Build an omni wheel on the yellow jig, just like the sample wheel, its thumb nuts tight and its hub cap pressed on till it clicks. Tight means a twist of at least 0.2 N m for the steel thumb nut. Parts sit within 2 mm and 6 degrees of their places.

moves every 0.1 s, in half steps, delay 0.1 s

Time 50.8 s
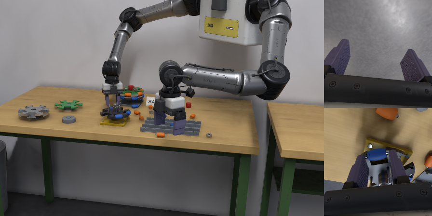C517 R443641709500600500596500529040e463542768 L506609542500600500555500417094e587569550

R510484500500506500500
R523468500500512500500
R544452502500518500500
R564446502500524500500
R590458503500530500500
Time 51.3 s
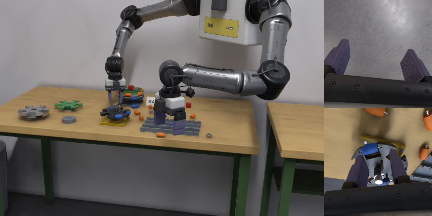C517 R448635709500600500598500521043e465539772 L506609542500600500555500417094e587568550

R610476503499534498500
R615504503499536498500
R615528503502536499500
R612542503502534499500
R608548504499534498500e508548484
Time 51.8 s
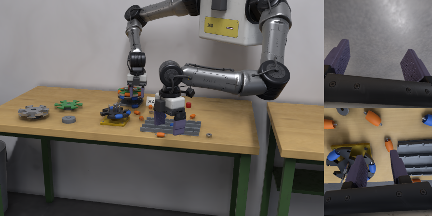C517 R477632710500600500599500489043e470541778 L506609542500600500555500417094e587569550

R602546503499532498500
R592538503500530500500
R574524502500524500500
R554512502500518500500
R528504501
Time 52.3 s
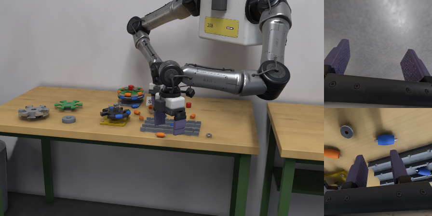C517 R503642711500600500592500462043e473554775 L506609542500600500555500417094e587568550

hold
hold
hold
hold
R500520500500502500500
